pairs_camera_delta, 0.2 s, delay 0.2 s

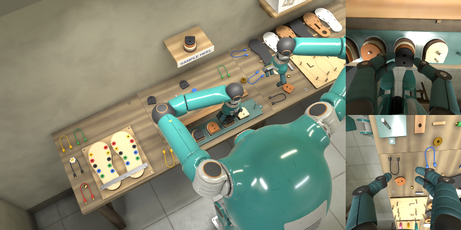R 464 -167 1567, 6 46 89, -46 -77 43, 50, tips 0 -34 145, 12 33 147, -12 33 146. L 256 15 1570, 4 47 88, 90 -41 17, 37, tips 0 30 146, 12 -25 146, -12 -24 147. Base. Camera 1475, -6 -47 -88

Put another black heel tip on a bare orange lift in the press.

R: position x=+0 y=+0 z=+0 grip=+1 thumb thumb_x=+0 thumb_y=+0 thumb_z=+0 index index_x=+0 index_y=+0 index_z=+0 middle middle_x=+0 middle_y=+0 middle_z=+0 | L: position x=+1 y=+2 z=+5 grip=+2 thumb thumb_x=+0 thumb_y=+2 thumb_z=+0 index index_x=+0 index_y=-2 index_z=+0 middle middle_x=+0 middle_y=-2 middle_z=+0 | base forward=+0 left=+0 turn_left=+0.0
